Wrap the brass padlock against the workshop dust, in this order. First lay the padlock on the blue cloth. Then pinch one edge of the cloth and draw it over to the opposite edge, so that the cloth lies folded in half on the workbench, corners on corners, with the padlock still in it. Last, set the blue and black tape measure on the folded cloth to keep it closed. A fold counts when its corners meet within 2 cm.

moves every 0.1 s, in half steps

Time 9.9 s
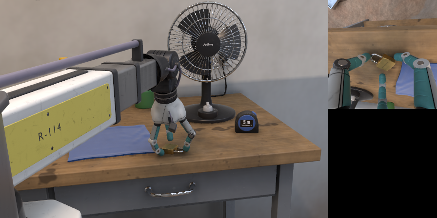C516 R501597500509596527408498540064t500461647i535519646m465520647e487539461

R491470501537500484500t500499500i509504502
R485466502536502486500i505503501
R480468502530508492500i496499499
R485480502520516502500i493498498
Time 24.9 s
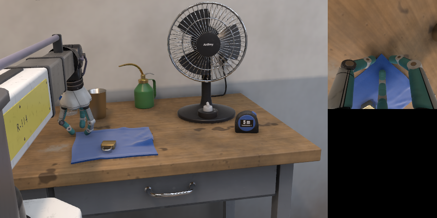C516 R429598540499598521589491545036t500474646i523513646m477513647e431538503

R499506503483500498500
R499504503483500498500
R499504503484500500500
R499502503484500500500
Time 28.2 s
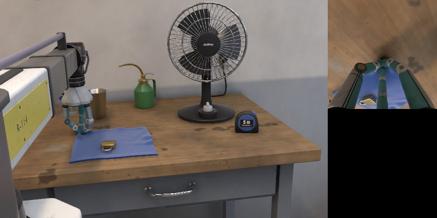C516 R428599540500600500589500546000t500494646i505502647m489506645e430538515

R500500500507500500500
R501498497516500500500
R501496495527500498500
R500490493533500497500
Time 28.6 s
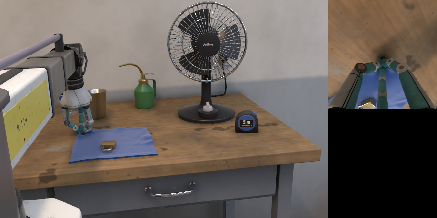C516 R429599540500599515589493545000t500494646i505502647m489506645e430538508

R499486491536500498500
R500480488536500498500
R500476484536500498500
R500470479537500497500
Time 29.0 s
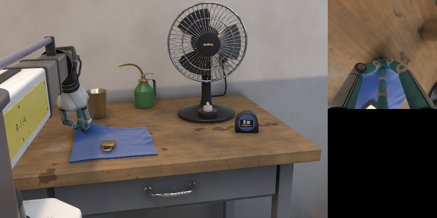C516 R429594537502592540589480542000t500494646i505502647m490506645e430538490

R501466469537500497500
R503462457535502496500
R504466438528502493500
R503474425521502493500
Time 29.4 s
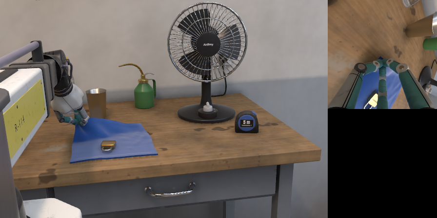C516 R429587527506579560588467535000t500494646i506502647m490506645e429538468

R503484417510500494500
R505498416501500497500
R504512419490502499500
R504524422481502499500
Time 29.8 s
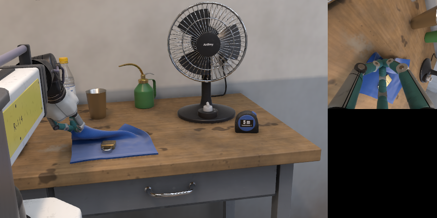C516 R430587509508581559588466534000t500494646i505502647m490506645e428538450

R504532435473500502500
R504534451470500504500
R502530471472500504500
R501520486479500503500
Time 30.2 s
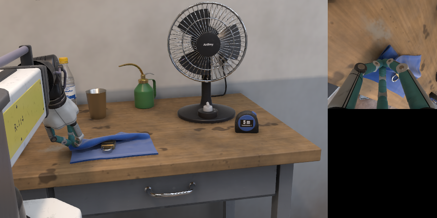C516 R431594499506591542588476540000t500494646i505502647m490506645e430538448

R501510495
R501504497496500500500
hold
hold
hold
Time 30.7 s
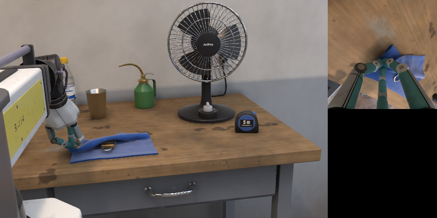C516 R431594499506592539588477541000t500494646i505502647m490506645e430538450

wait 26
Rt500520486i473485476m526485481
Rt500504494i489495489m511493492
Rt500486500i510507498m494503500
Rt500480501i518512500m487507501
Rt500478502i519514501m484509502
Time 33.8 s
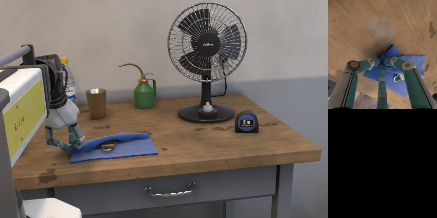C516 R431594499506592539588477541014t500484645i512506645m486508645e430538450

Rt500488501i514509502m489506502
Rt500496500i505503501m496502501
Rt500501500
Rt500503499i496497499m504498499
Rt500508497i490494496m510495496
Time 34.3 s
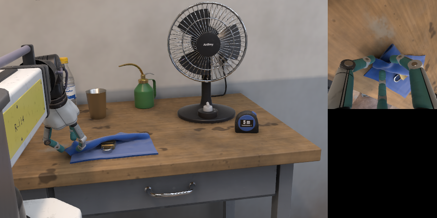C516 R431594499506592539588477541039t500473646i524514647m477513647e430538450

Rt500510497i487492495m513493495
Rt500506498i493496497m507496497
Rt500501500i499499500m501499500
Rt500499502i502501502m498501502
Rt500498502i503502502m497502502
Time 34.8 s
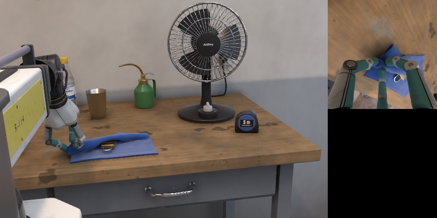C516 R431594499506592539588477541021t500480645i515509644m485509644e430538450

Ri503502502m497502502
Rm498501501
hold
Rt500499501m499500501
Ri501501501
R500498500502500499500m499501501
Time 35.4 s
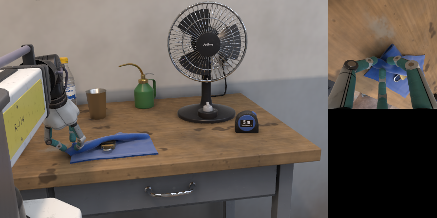C516 R431594499506592539588477541026t500478646i518510646m482510646e430538450

R500492500509500499500
R499484498517500497500
R500474496526500497500
R504466500532500495500
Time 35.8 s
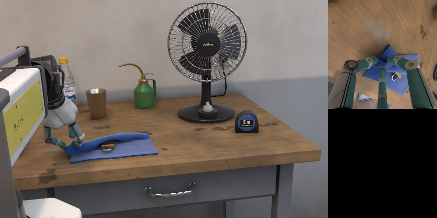C516 R431591499507587549588471538027t500478646i519511646m482511646e429538444

R518458515535500493500t500499500i501500500m499500500
R531458533533504497500t500496500i504502500m496502500
R544474549520512507500t500495500i505503500m495503500
R549492553509518516500
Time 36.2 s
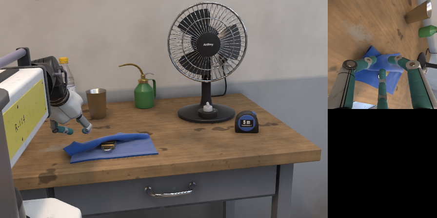C516 R436584504510575566588463529031t500476646i520512646m480512646e433538440

R541500548504524523500
R533504537502526527500
R529504534500526528500
R532504535501528525500
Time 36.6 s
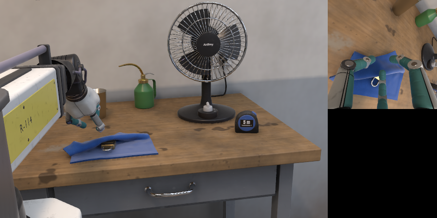C516 R444584513508575566597479512038t500473646i523514646m477514646e440538450

R532504535501528525500
R529504534501528525500
R532502535501528525500
R534504538500526523500
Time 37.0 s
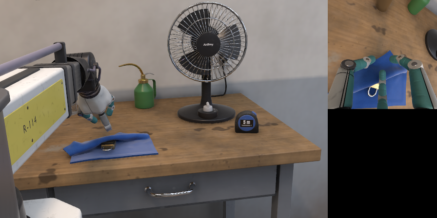C516 R452585522507576564599500488038t500473646i524514646m477514646e446538458

R541512548493520520500
R543518551486514512500
R535520540484506504500
R518516524487502501500
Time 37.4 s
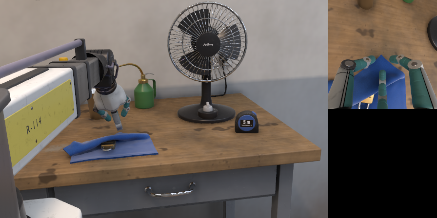C516 R460588532506582557597509477038t500473646i524514646m477514646e454538472

R509508511
hold
R501500497500500500500
hold
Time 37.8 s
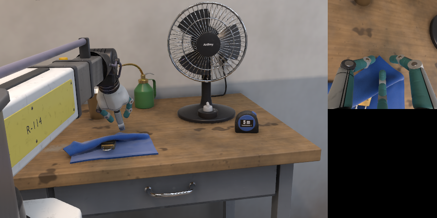C516 R461589533506584554597508476038t500473646i524514646m477514646e455538475

R500502500497498499500
R500512504490496499500
R501520506481494499500
R501526509470494501500
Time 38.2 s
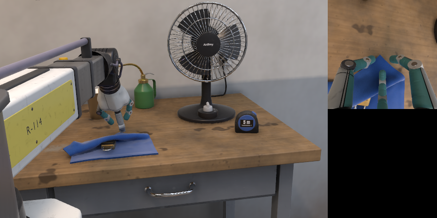C516 R461592533505588548597506478038t500473646i524514646m477514646e455538479

R502528508464496502500
R502528508463498503500
R501524506463500503500
R501518506464500505500
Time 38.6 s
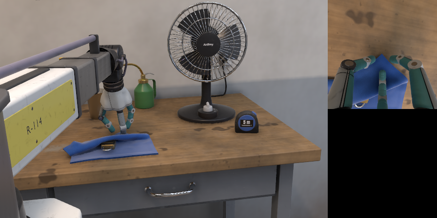C516 R461598534503597523598502479038t500473646i524514646m477514646e457538496

R500510504464500505500
R500506504470500504500m498500501
R499502503479500503500
hold
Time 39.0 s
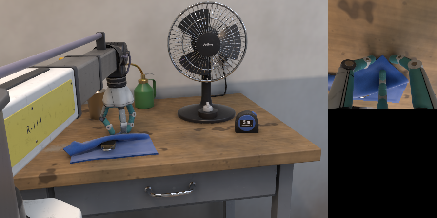C516 R461599534500600501598500479037t500473646i524514646m478514646e459538509

R500500500m497500501
Rm497500501
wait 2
Rm497501501
Rt500502500i498499500m501499501
Rt500505500i496498500m504498500
hold
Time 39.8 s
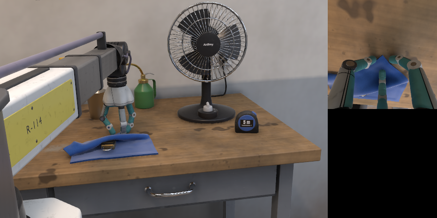C516 R461599534500600500598500479033t500476646i522513646m478512647e459538510

Rt500505500i496497500m505497500
Rt500505500i496497500m504498500
Rt500505500i496497500m504498500
Rt500505500i496498500m504498500
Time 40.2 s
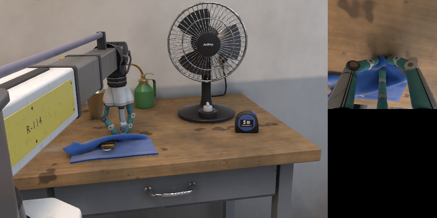C516 R461599534500600500598500479022t500482647i517510647m483510646e459538510

Rt500505500i496498500m504498500
Rt500505500i496498500m504498500
Rt500505500i496498500m504498500
Rt500505500i496497500m504497500
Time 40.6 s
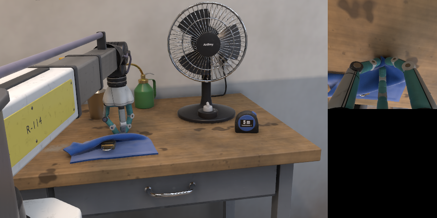C516 R461599534500600500598500479013t500487647i513508647m487509647e459538510

Rt500505500i495497500m504497500
Rt500506500i495497500m504497500
Rt500507499i494497500m500499500
Rt500503498i494497499
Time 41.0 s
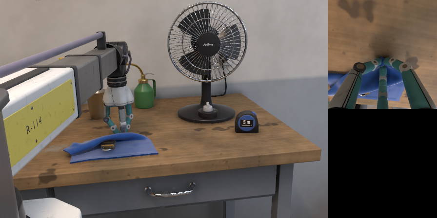C516 R461599534500600500598500479009t500489649i511506648m489508647e459538510

Ri493496499
Rt500510495i490494494m508494496
Rt500521489i479488484m520487487
Rt500529483i470482473m530482477
Rt500529482i469481472m529482476
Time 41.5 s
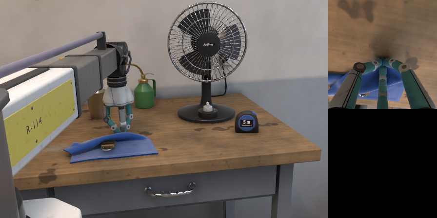C516 R461599534500600500598500479004t500492647i508506647m491507645e459538510

hold
hold
R500500500507500500500t500527482
R501500497517500502500
R501496495525500504500
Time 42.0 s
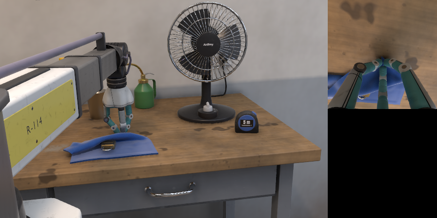C516 R461599534499600508598503479004t500492647i508506647m491507645e459538506

R503492494531500505500
R504486491535500505500
R505480488537500504500
R505476488537500504500
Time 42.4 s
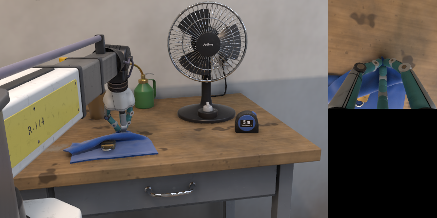C516 R462596533495594534598512481004t500492647i508506647m491507645e461538490

R508472486536500507500
R511468482534500508500m527483478
R514464476535498510500
R522460466535498512500
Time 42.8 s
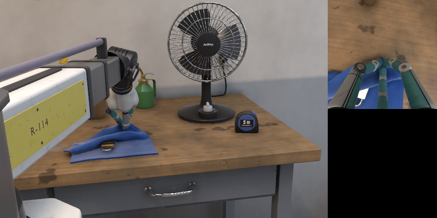C516 R464588529489582557596523486003t500492647i508506647m492506644e466538473

R532458456530496515500
R543466446522496518500
R549478437512496516500
R550498434497496511500
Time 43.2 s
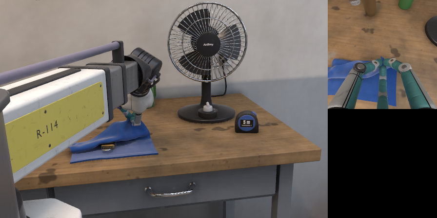C516 R474582517478572566593535493003t500491647i508506647m492506644e477538455

R547516436485496506500
R543532446475496501500
R539540452469496495500
R530540464467498491500
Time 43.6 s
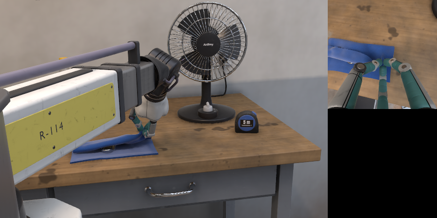C516 R483589505477583551594533489003t500492647i508506647m492506644e486538451

R519536473468500488500
R512528484474502487500
R506518494481502490500
R502510499490500494500
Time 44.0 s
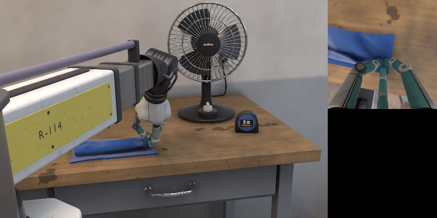C516 R485594502484591537596524483003t500492647i508506647m492507645e486538456

hold
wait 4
Rt500526482i469481473m526483479
Rt500515489i480487483m516489487
Rt500491498i503501496m495501499
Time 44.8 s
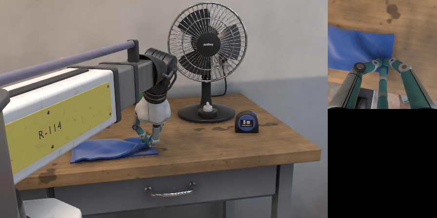C516 R485595502485592536596523483004t500491647i509506647m492506644e486538457

Rt500475499i521511499m479510502
Rt500473500i524514500m476513503
Rt500478501i522513502m478512503
Rt500492501i510506501m490506501
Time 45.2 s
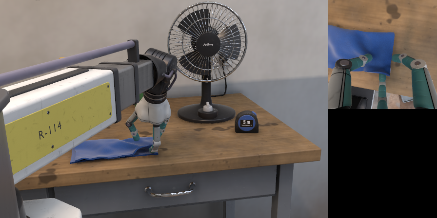C516 R485595502485592536596523483056t500463646i531518646m469518647e486538457

Rt500499500i503501500m497502500
Rm501500500
Ri499499500
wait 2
R502494480506500503500t500496500i503502500m497502500
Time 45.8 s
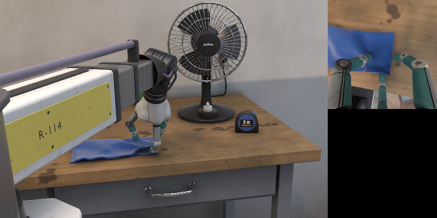C516 R485594502484592537596523484056t500464646i531518647m469518647e486538457

R509488463513500506500t500492500i507504500m494503500
R516476468521500509500t500490500i509506500m491505500
R526470490527500510500t500491500i509505500m491505500
R553472504525500507500
